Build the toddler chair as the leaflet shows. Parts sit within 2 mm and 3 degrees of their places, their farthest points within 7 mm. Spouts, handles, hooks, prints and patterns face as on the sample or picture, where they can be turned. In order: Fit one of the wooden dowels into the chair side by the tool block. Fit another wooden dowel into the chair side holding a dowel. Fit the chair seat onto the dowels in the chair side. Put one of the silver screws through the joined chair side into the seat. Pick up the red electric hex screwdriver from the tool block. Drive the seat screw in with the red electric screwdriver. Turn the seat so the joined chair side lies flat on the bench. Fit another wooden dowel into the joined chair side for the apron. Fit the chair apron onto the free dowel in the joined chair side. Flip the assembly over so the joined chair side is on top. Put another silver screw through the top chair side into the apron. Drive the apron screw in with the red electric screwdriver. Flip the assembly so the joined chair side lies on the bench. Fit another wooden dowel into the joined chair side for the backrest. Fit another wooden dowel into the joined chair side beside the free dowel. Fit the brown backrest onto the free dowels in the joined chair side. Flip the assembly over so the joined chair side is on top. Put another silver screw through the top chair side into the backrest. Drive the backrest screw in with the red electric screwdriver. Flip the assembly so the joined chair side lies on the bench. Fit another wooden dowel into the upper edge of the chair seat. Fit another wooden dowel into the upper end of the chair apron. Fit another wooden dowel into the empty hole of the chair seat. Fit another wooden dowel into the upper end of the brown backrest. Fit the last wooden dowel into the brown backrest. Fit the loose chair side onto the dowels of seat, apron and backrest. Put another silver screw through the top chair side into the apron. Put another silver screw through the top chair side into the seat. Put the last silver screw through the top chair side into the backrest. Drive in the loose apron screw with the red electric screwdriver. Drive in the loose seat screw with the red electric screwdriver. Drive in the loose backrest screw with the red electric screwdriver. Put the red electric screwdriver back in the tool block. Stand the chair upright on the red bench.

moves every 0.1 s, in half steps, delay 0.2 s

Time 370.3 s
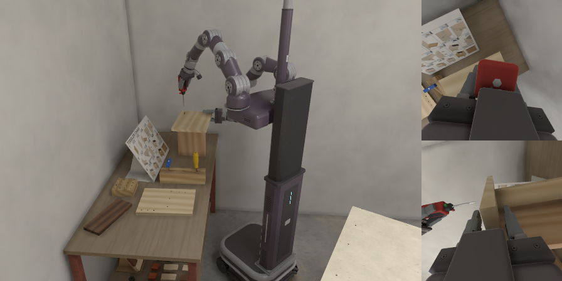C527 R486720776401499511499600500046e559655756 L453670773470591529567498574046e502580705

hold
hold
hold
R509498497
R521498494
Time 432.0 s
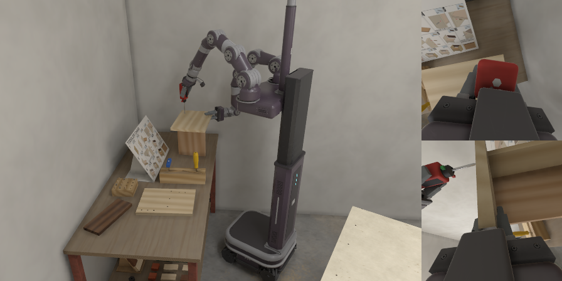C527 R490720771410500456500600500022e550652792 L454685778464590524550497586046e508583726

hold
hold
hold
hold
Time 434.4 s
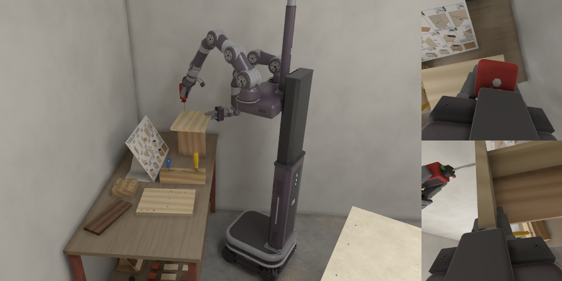C527 R490720771410500456500600500022e550652792 L454685778464590524550497587046e508584726

hold
L502504494
L502500494
L502492494
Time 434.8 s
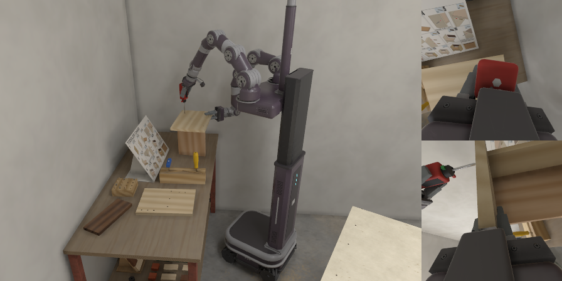C527 R490720771410500456500600500022e550652792 L454685778464590524549497587046e508584726

L501482496
L502466497
L503450495
L505442496
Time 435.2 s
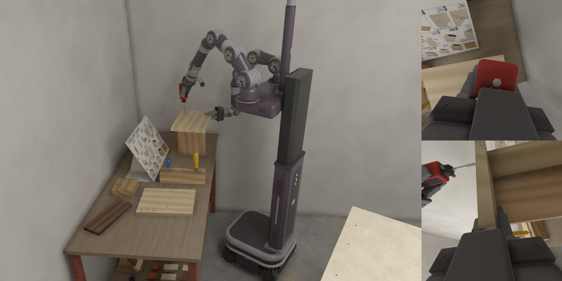C527 R490720771410501456500600502022e550652792 L454685777465591523549496587046e508583726

L505440496
L502444497
L505472496
L501488498
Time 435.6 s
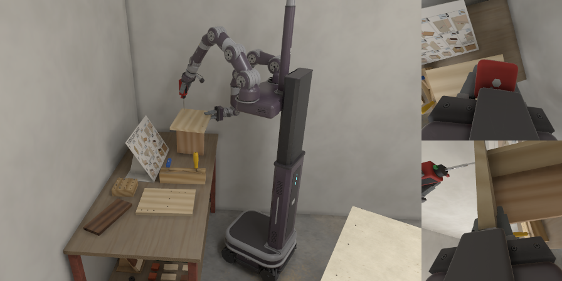C527 R490720771411500455500600501022e550652792 L454676777465590524552498585046e511578723

L500494500
hold
hold
R501494498499502502524
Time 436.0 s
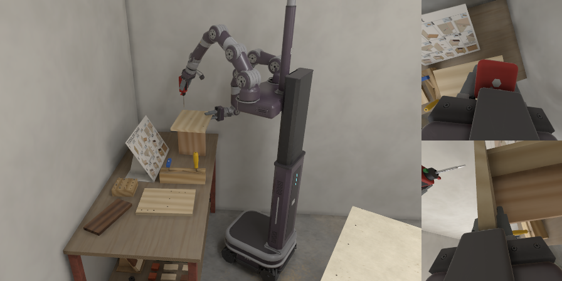C527 R491720771411501454501600501022e550652793 L454673777464590524553499585046e511576722

hold
hold
R504500498499500502500
hold
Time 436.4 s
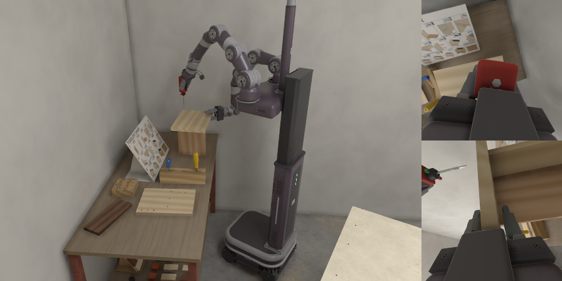C527 R490719771411501455500600501046e550651793 L454673777464590524553499585046e511576722

hold
hold
hold
hold
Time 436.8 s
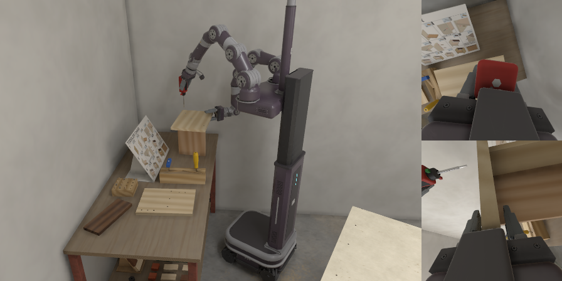C527 R490720771411500455499600500046e550652793 L454673777464590524553499585046e511576722

R502500497
hold
hold
hold
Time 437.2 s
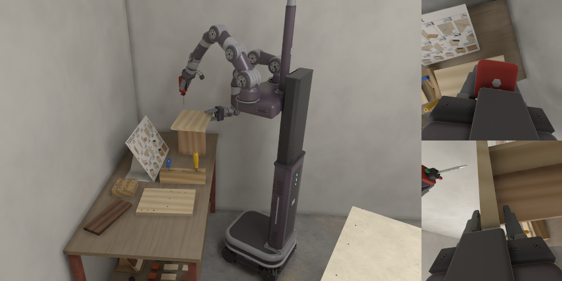C527 R490720771411500455499600500046e550652792 L454673777464590524553499585046e511576722

R509498501 L507494486500498500500
R518498505 L513494470501496498500
R533498512 L519492446501492496500
R544498520 L526490424499490494500
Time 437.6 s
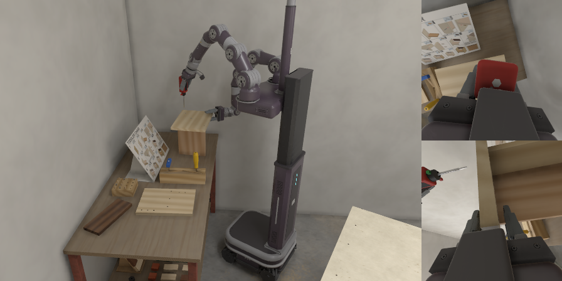C527 R491720771411500455500600500046e551652793 L455673775464591523552499585046e512576722

R556498525 L531488406497486493500
R562498529 L536490392497484491500
R559498527 L538492388497482491500
R549498523 L538492388497482491500
